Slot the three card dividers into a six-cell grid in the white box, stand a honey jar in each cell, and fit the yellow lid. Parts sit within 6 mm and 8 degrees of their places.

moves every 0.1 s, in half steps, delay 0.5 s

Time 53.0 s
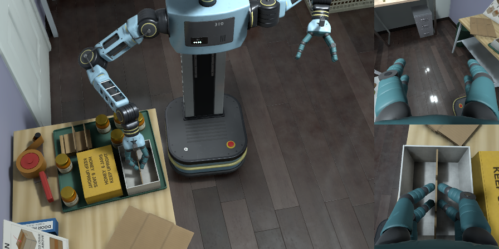C557 R440929485513584447404498473006t519489632i519511631m481509631r481487631e393884580 L608851553490557418401504515112t519566631i519434631m481434631r481566631e616860663

R500498502498502498500
R500496502498504498500
R500494502500506496500
R502494502500506496500
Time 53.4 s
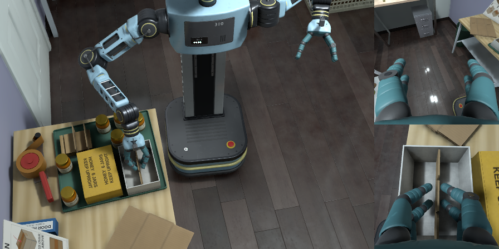C557 R440929485513584447404498473015t519485632i519515631m481515631r481485631e393884580 L608851553490557418401504515112t519566631i519434631m481434631r481566631e616860663

hold
hold
hold
hold
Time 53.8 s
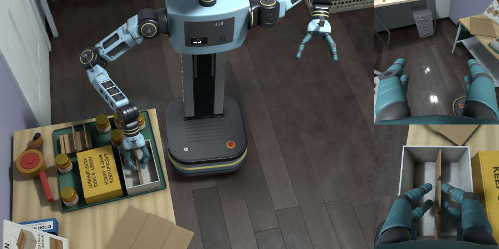C557 R440929486513583446403498474015t519485632i519515631m481515631r481485631e393884580 L608851553490557419401504515112t519566631i519434631m481434631r481566631e616860663

Rt500506500i500494500m500494500r500504501
R498500502
R498502502t500506499i500494499r500505500
Rt500507500i500494500m500494500r500506500
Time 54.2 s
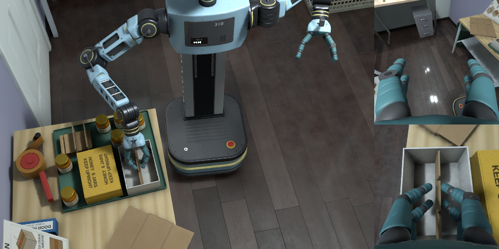C557 R440929486513583446403500477015t519485632i519515631m481515631r481485631e393884580 L608851553490557418401504515112t519566631i519434631m481434631r481566631e616860663

Rt500506500i500494500m500494500r500506500
R500498502t500501500i500499500r500506500
Rt500503498i500494497m500496498r500505498
R500496500t500507496i500488494m500490495r500510495
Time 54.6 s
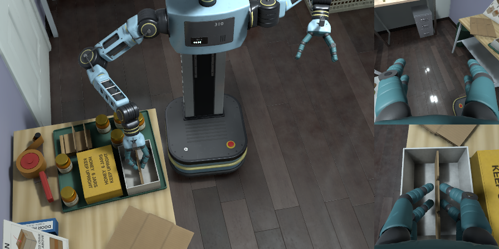C557 R440929486513583446403500477007t519489632i519512632m481512631r481487631e393884580 L608851553490557418401504515112t519566631i519434631m481434631r481566631e616860663

R500490500t500512494i500483491m500484491r500515491
R500486502i500483491m500484491r500516491
R500486502r500515492
hold
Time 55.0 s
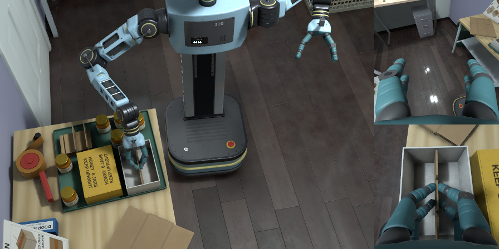C557 R440929486513583446403500477000t519493632i519509632m481508632r481491632e393884580 L608851554490557418401504515112t519566631i519434631m481434631r481566631e616860663

Ri500484492
hold
hold
R500504500500496502500t500508497i500488495m500489495r500511495
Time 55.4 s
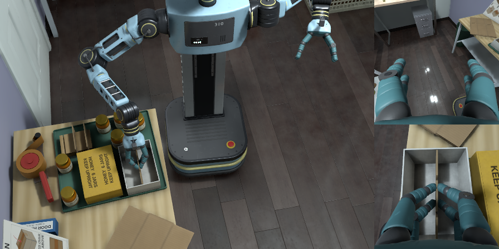C557 R440928486513583446403500477000t519494631i519508631m481506631r481492631e392884580 L608851553490557419401504515112t519566631i519434631m481434631r481566631e616860663

R500510500498494506500t500506497i500491496m500492496r500508496
R500514500498494506500t500505498i500493497m500494497r500506497
R500514500t500504499i500494498m500495498r500505498
Rt500503499i500495498m500496498r500504498
Rt500503499i500496498m500497499r500503499
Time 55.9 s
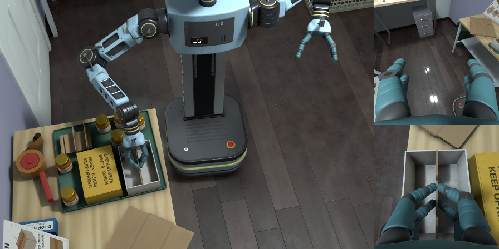C557 R440927486513583446403500477000t519494631i519508631m481506631r481493631e392883580 L608851553490557419401504515112t519566631i519434631m481434631r481566631e616860663

Rt500502499
Ri500496499m500497499r500502499
Ri500497499
Rm500498499
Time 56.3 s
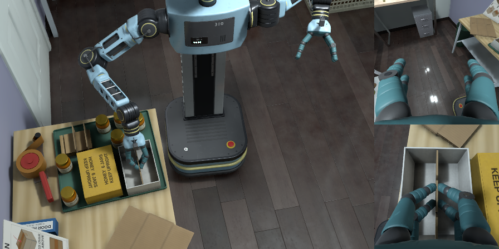C557 R440929485512583446403497474000t519493631i519508631m481507631r481492631e393884580 L608851553490557418401504515112t519566631i519434631m481434631r481566631e616860663

Rt500501500i500498500m500499500r500501500
Rt500500501i500500499m500499500r500501500
Rt500498500i500502500m500502500r500498500
Rt500496500i500504500m500504500r500496500
Rt500492499i500507500m500508500r500492500
Ri500505500m500506500r500495500
Rt500496500i500503500
Rt500499500
hold
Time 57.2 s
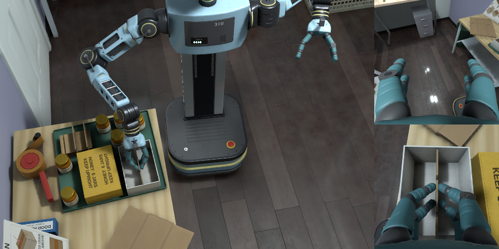C557 R440929485512583446404497474003t519492632i519510631m481509632r481490631e393884580 L608851554490557418401504515112t519566631i519434631m481434631r481566631e616860663

hold
hold
hold
hold
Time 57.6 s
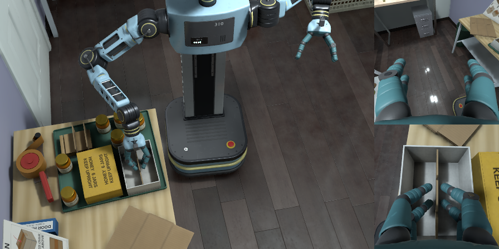C557 R440929485512583446404497474015t519485631i519515631m481515632r481485631e393884580 L608851553490557418401504515112t519566631i519434631m481434631r481566631e616860663

hold
hold
hold
hold
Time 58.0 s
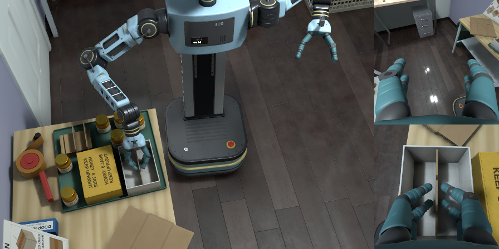C557 R440929485512583446404497474015t519485631i519515631m481515632r481485631e393884580 L608851553490557418401504515112t519566631i519434631m481434631r481566631e616860663

hold
hold
hold
hold
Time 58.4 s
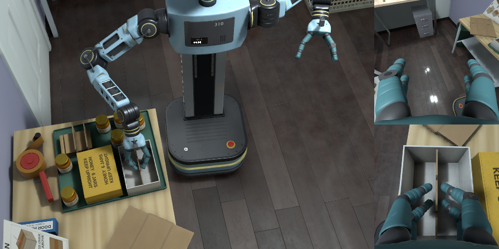C557 R440929485512583446404497474015t519485631i519515631m481515632r481485631e393884580 L608851553490557418401504515112t519566631i519434631m481434631r481566631e616860663

R498480502
R498458502
R500424500
R496402502
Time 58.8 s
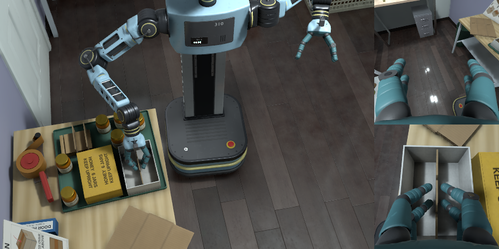C557 R440929485512583446404497474015t519485631i519515631m481515632r481485631e393884580 L608851553490557418401504515112t519566631i519434631m481434631r481566631e616860663

R477398514502500500500
R454412528e466432527
R435442539504500500500
R425472546504500500500
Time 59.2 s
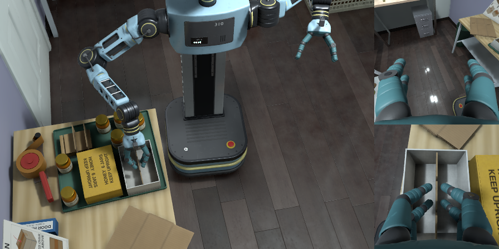C557 R440926485512583446404497474015t519485631i519515631m481515632r481485631e392883580 L608851553490557419401504515112t519566631i519434631m481434631r481566631e616860663

R426492550506498502500e474278550
R418500554506498502500e501270546
R402502560508502499500
R383502565
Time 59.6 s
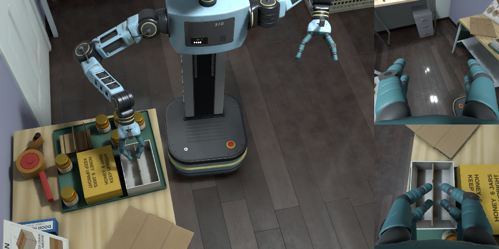C557 R435910488512584446403497474015t519485631i519515631m481515632r481485631e389876580 L608851553490557419401504515112t519566631i519434631m481434631r481566631e616860663

R377502567506504500500
R377504569506504500500
R383506569508502499500
R387506567508502499500
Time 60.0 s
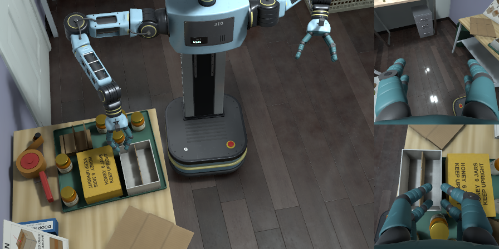C557 R423909496512585449404497472015t519485631i519515631m481516632r481485631e384845589 L608851554490557418401504515112t519566631i519434631m481434631r481566631e616860663

R394506562508502499500
R414506553
R437504539506500502500
R464502523
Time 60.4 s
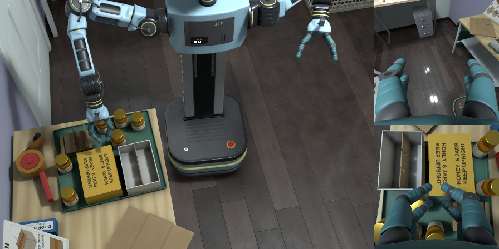C557 R403910507512587452403499474015t519485631i519515631m481516632r481485631e387827599 L608851554490557418401504515112t519566631i519434631m481434631r481566631e616860663

hold
hold
hold
hold
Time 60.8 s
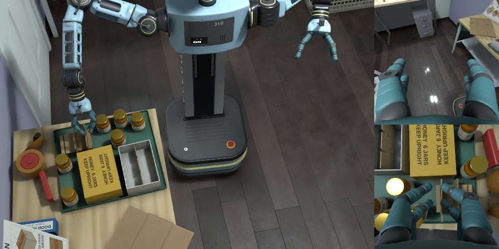C557 R387911516512588454403500476015t519485631i519515631m481516632r481485631e388827608 L608851554490557418401504515112t519566631i519434631m481434631r481566631e616860663

hold
hold
R502500500
hold
hold
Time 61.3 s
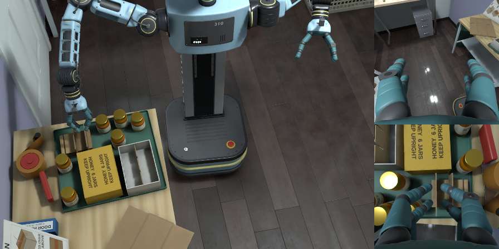C557 R383911518511589456403500475015t519485631i519515631m481516632r481485631e388827610 L608851554490557418401504515112t519566631i519434631m481434631r481566631e616860663

R502516500
R502532500
R502546500
R502554500
R502552500
R502548500
R502542500
R502536502
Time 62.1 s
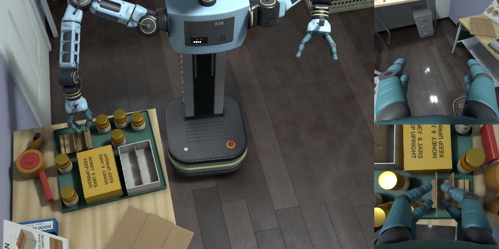C557 R384913518511589456403500475015t519485631i519515631m481516632r481485631e387828609 L608851554490557418401504515112t519566631i519434631m481434631r481566631e616860663

R502524502
hold
hold
R500500500
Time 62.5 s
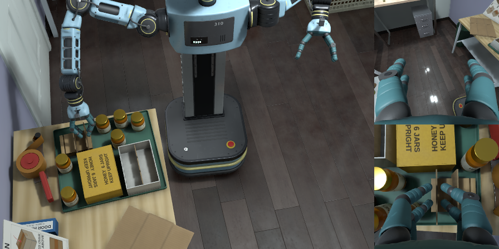C557 R384922518511589456403500475015t519485631i519515631m481516632r481485631e386831606 L608851554490557418401504515112t519566631i519434631m481434631r481566631e616860663

hold
hold
R500500500t500505500i500494500m500494500r500506500
hold
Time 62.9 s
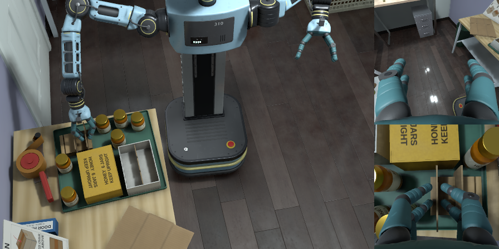C557 R384927518511589456403500475015t519485631i519515631m481516632r481485631e385833604 L608851554490557418401504515112t519566631i519434631m481434631r481566631e616860663

R500502502t500506500i500494500m500494500r500506500
R500502502t500506500i500494500m500494500r500506500
Rt500506500i500494500m500494500r500506500
R500498500t500502499i500497499m500497499r500503499
Rt500505497i500491495m500491495r500508496
R500494500t500508495i500485492m500485492r500514492
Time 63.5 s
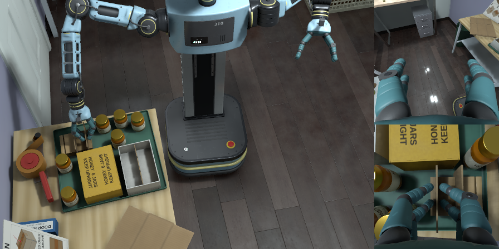C557 R384927518511589456403500475008t519488631i519512632m481512632r481488631e385833604 L608851554490557418401504515112t519566631i519434631m481434631r481566631e616860663

R500476500t500510495i500484491m500484491r500516491
R502452500
R502418500i500485492
R504394500500502498500
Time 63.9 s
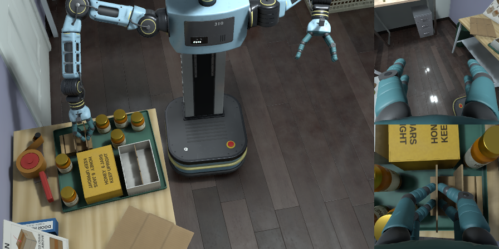C557 R384927518511589456403500475000t519492632i519509632m481509632r481492632e385833604 L608851554490557418401504515112t519566631i519434631m481434631r481566631e616860663

R517394491500512498500
R533410479500524500500
R548442468500536500500
R557472460500542500500
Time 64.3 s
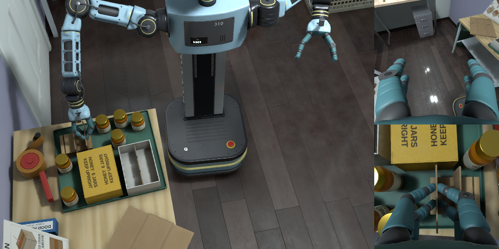C557 R384922518511589456403500475000t519493630i519507631m481507631r481493631e386830606 L607851554490557418401504515112t519566631i519434631m481434631r481566631e616860663

R563492457500546500500
R567500455500548500500
R569504457500548498500e544450412
R571504457500548498500e534474419
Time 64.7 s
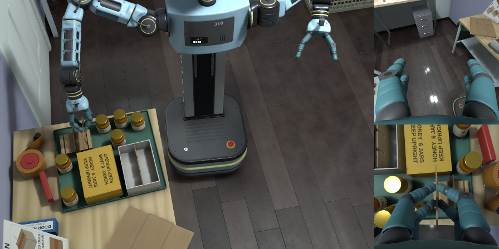C557 R386908517509589455402500481000t519493630i519507631m481507631r481493631e389824609 L607851554490557418401504515112t519566631i519434631m481434631r481566631e616860663

R569504455498548498500e528488422
R567504455498548498500e518504424
R565502455498548500500e516512423
R563502455498548500500e522514420
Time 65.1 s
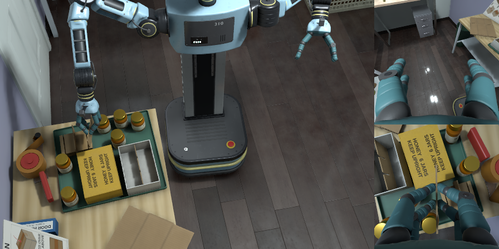C557 R395904510496589455400499506000t519493630i519507631m481507631r481493631e394814599 L608851554491557418401504515112t519566631i519434631m481434631r481566631e616860663

R563502455498550500500e524520418
R565502455498550498500e526526418
R567502455498548498500e526532420
R565502455498548498500e532536419
